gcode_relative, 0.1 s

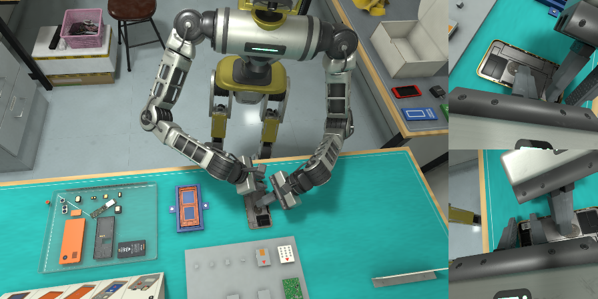R 403 43 34, -14 68 -72, 98 20 0, 25. L 472 41 17, 28 -66 -69, -92 -38 0, 0. Base. Camera 738 -104 840, -48 2 -88, -7 100 6

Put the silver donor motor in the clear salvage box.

T2 G91 G1 X0.0 Y0.0 Z0.0 A0.0 B0.0 C0.0 S0.5
